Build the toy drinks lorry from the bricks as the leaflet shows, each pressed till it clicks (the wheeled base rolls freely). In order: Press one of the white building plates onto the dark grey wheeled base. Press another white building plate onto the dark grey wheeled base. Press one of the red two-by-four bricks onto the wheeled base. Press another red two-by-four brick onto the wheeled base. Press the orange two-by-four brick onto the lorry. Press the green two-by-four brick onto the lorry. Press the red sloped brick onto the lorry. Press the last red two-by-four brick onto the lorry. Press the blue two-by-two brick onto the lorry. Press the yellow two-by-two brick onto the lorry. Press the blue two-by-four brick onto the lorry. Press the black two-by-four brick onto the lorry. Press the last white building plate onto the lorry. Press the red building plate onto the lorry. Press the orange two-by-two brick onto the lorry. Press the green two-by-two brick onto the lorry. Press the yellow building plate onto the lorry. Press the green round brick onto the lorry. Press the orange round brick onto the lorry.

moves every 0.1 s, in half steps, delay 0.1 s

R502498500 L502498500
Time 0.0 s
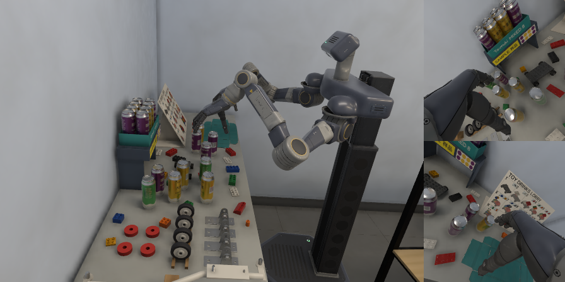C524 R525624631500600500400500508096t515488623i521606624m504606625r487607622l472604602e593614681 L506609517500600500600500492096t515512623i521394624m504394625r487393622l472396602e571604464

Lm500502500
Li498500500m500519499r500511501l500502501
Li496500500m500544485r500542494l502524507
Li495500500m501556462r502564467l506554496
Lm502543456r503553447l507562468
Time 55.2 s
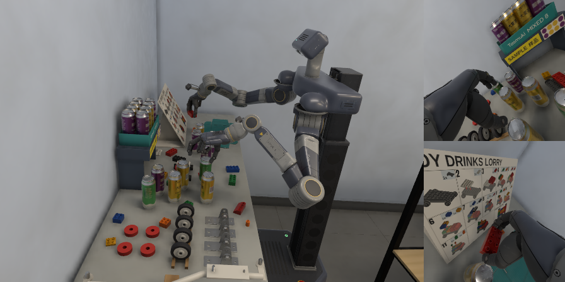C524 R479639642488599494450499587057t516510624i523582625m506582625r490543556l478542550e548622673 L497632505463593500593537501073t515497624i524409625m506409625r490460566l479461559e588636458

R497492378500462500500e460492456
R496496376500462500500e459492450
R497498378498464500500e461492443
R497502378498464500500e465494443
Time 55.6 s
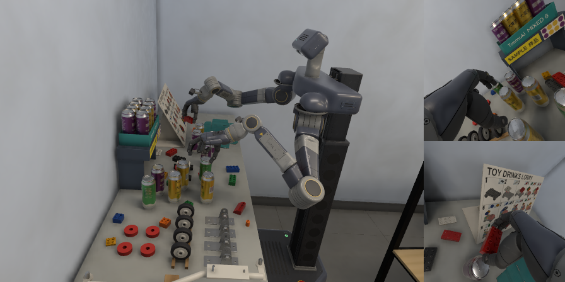C524 R478638615491599491428500569057t516510624i523582625m506582625r490543556l478542550e539620662 L497632505463593500593537501073t515497624i524409625m506409625r490460566l479461559e588637458

R497506378498462500500e468494441
R495508378500462500500e470494439
R495512380500462502500e474494436
R497516380498464502500e478498436
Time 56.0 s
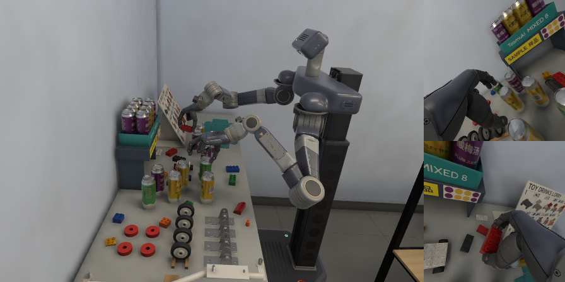C524 R476640587494599489411499545057t516510624i523582625m506582625r490543556l478542550e532618649 L497632505463593500593537501073t515497624i524409625m506409625r490460566l479461559e588637458

R497522380498464500500t501539491i499480497e482498435
R497528382498464500500e486500433
R495534386498464500500e492506434
R496548392498466500500e496510436
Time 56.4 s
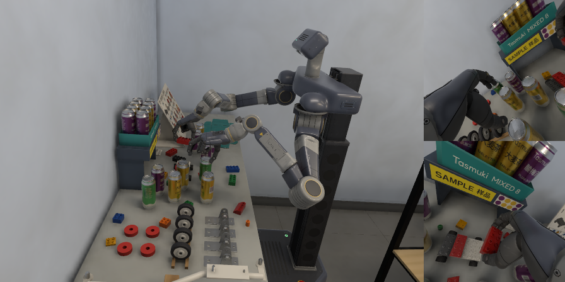C524 R475647560498599487402500519057t515510624i523582625m506582625r490543556l478542550e528618634 L497632505463593500593537501073t515497624i524409625m506409625r490460566l479461559e588637458

R497564400498468502500
R497572424498476502500
R498570458500488502500
R501550486500496500500
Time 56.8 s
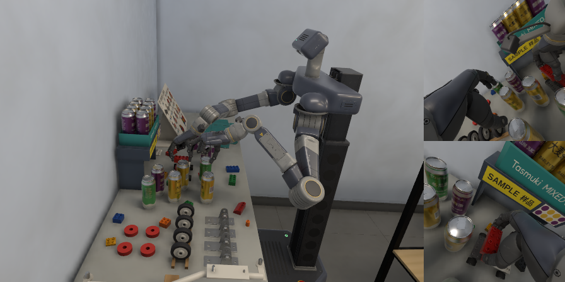C524 R474661543500599487400500501057t514510624i523582625m506582625r490543556l478542550e530623623 L497633505463593500593537501073t515497624i524409625m506409625r490460566l479461559e588637458

R502522500498498500500
hold
hold
hold
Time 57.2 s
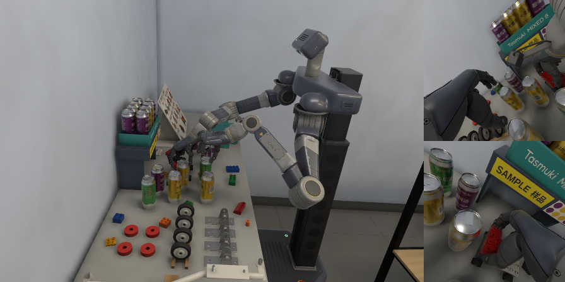C524 R474664543500599486400500500057t514510624i523582625m506582625r490543556l478542550e530624623 L497632505463593500593537501073t515497624i524409625m506409625r490460566l479461559e588637458

hold
hold
R501500506
hold
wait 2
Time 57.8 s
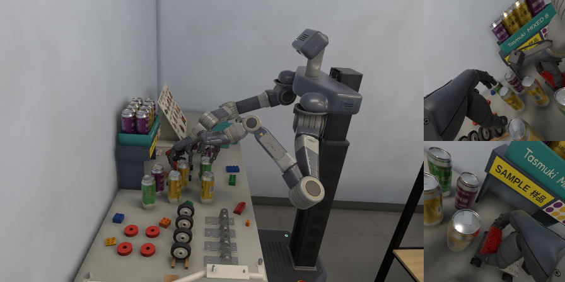C524 R474664543500599486400500501057t514510624i523582625m506582625r490543556l478542550e530625623 L497632505463593500593537501073t515497624i524409625m506409625r490460566l479461559e588637458

R506510499500502500500t503540490m500479494
R508522499
R506530499e504508500
R502530504500502502500
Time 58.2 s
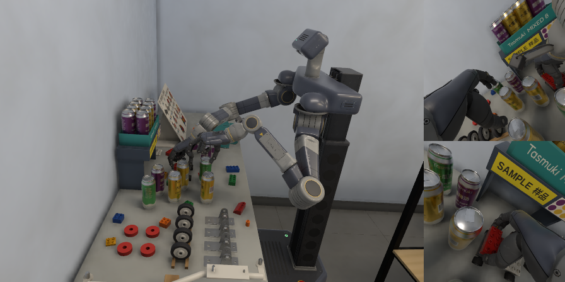C524 R475668543500599486400500501057t515510624i524582625m506582625r490543556l478542550e531626623 L497632505463593500593537501073t515497624i524409625m506409625r490460566l479461559e588636458

R500518504
R502506504
hold
hold
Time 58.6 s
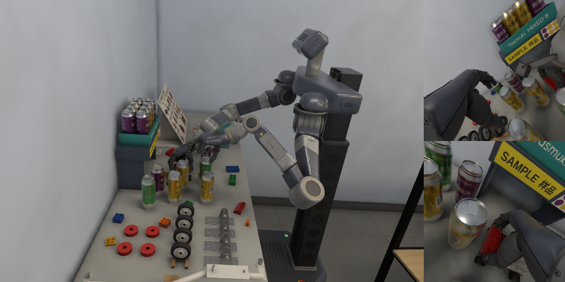C524 R475672543499599486400499502057t515510624i524582625m506582625r490543556l478542550e531627623 L497632505463593500593537501073t515497624i524409625m506409625r490460566l479461559e588637458

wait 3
R502502502t504540490
R502504502
R502504502
R502504502
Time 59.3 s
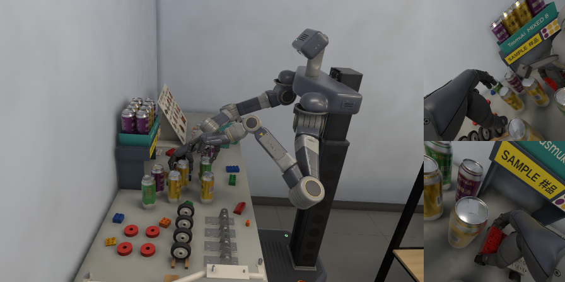C524 R475672543499599486400499502057t515510624i524582625m506582625r490543556l478542550e531627623 L497632505463593500593537501073t515497624i524409625m506409625r490460566l479461559e588636458

R502508504
R503512506
R503516508502500498500
R503520508
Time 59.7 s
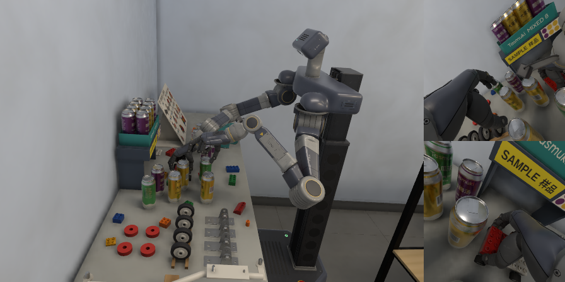C524 R475672543499599486400499502057t516510624i524582625m506582625r490543556l478542550e532628624 L498632505463593500593537501073t515497624i524409625m506409625r490460566l479461559e588636458

R505524508
R505528508
R505532508504502498500
R507536509
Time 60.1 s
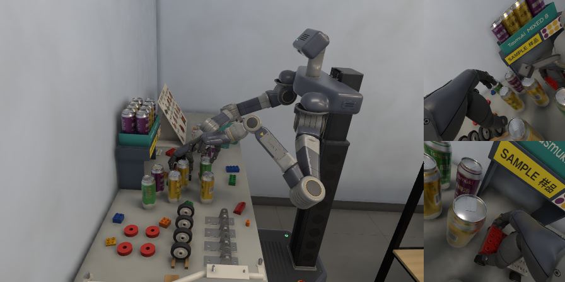C524 R475673544499599486400499502057t516509624i524582625m506581625r490543556l478542550e532628624 L498632505463593500593537501073t515497624i524409625m506409625r490460566l479461559e588637458

R507536507
hold
R498500500500500500500
hold
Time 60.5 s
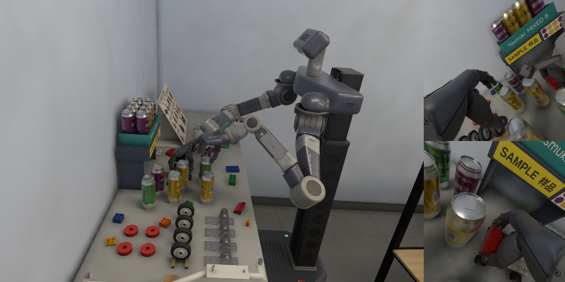C524 R475673544498599487400498502057t516509624i524581625m506581624r490543556l478542550e532628624 L498632505463593500593537501073t515497624i524409625m506409625r490460566l479461559e588637458

hold
R506502503
hold
hold
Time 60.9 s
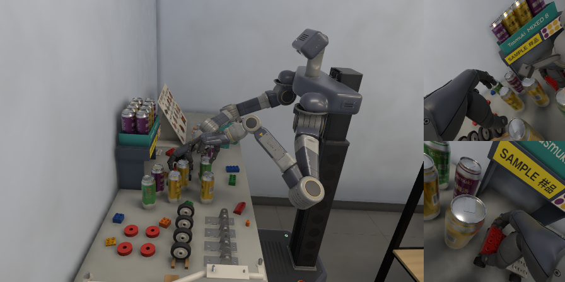C524 R474673544498599487400498502057t516509624i524582625m506581624r490543556l478542550e532628624 L497632505463593500593537501073t515497624i524409625m506409625r490460566l479461559e588637458

hold
hold
L502500502
hold
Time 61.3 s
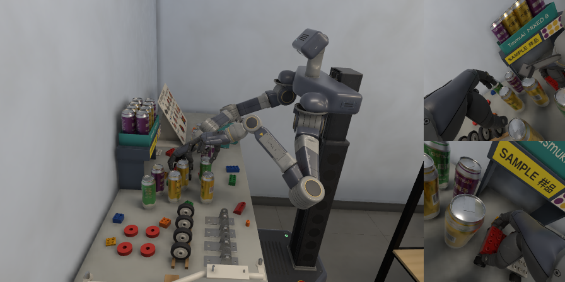C524 R474673544498599487400498502057t516509624i524582625m506581624r490543556l478542550e532628624 L497632505463593500593537501073t515497624i524409625m506409625r490460566l479461559e588637458

R504500502
R504496502
R504492502
hold
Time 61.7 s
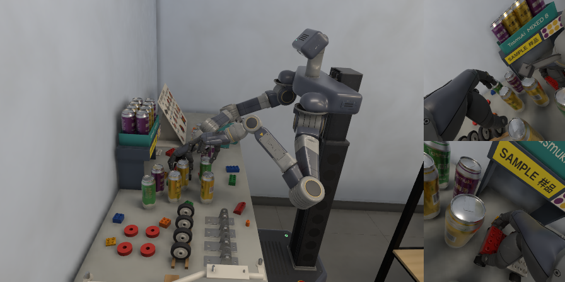C524 R475672544498599487400498502057t516509624i524582625m506581624r490543556l478542550e532628624 L497633505463593500593537501073t515497624i524409625m506409625r490460566l479461559e588637458

hold
hold
hold
R502500504500498500500
hold
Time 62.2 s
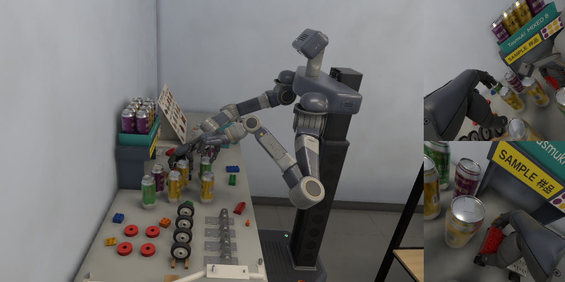C524 R475672544498599487400498502057t516509624i524582625m506581624r490543556l478542550e532628624 L498633505463593500593537501073t515497624i524409625m506409625r490460566l479461559e588637458

R502500502500498500500
R502500502
R502502502
R502504502
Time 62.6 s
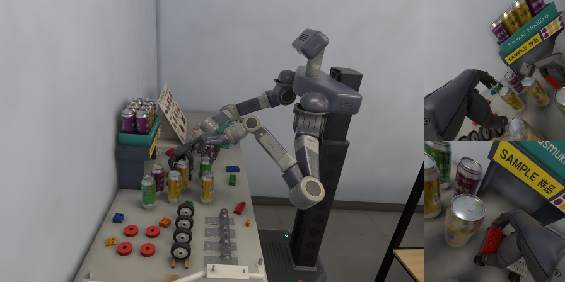C524 R475672545498599487400498501057t516509624i524582625m506581624r490543556l478542550e532628625 L498633505463593500593537501073t515497624i524409625m506409625r490460566l479461559e588637458

R502504502
Rt501540490
hold
R500500500
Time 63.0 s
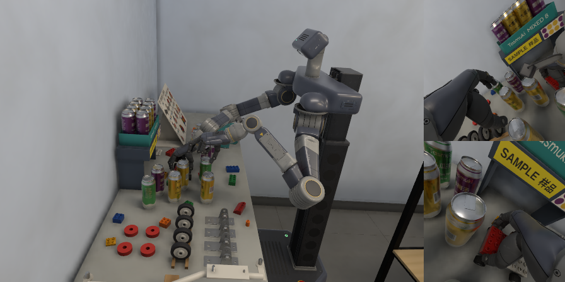C524 R475673545498599487400498501057t516509624i524582625m506581624r490543556l478542550e532629625 L498633505463593500593537501073t515497624i524409625m506409625r490460566l479461559e588637458

R500500502
hold
R500502504
R502504504
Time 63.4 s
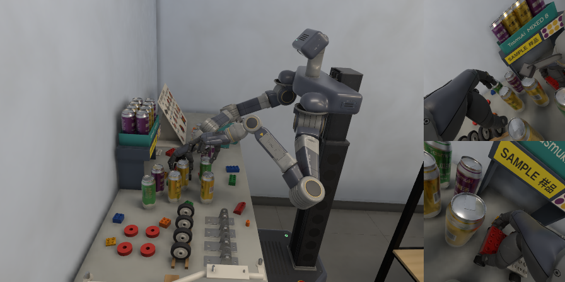C524 R475673544498599487400498501057t516509624i524581625m506581624r490543556l478542550e532629625 L498633505463593500593537501073t515497624i524409625m506409625r490460566l479461559e588637458

R502508504
R503512506
R503516508502500498500
R505520508
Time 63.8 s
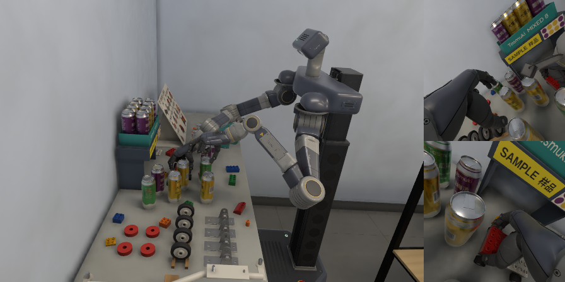C524 R475673545498599487400498501057t516509624i524582625m506581624r490543556l478542550e532629625 L498632505463593500593537501073t515497624i524409625m506409625r490460566l479461559e588637458

R505524506
R505528508502500498500
R505530508504500498500
R507528507
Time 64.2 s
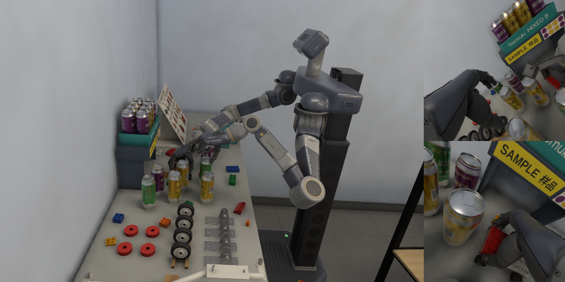C524 R475674546498599487400498500057t516509624i524582625m506581624r490543556l478542550e532630625 L498632505463593500593537501073t515497624i524409625m506409625r490460566l479461559e588637458

hold
R505528506
hold
hold
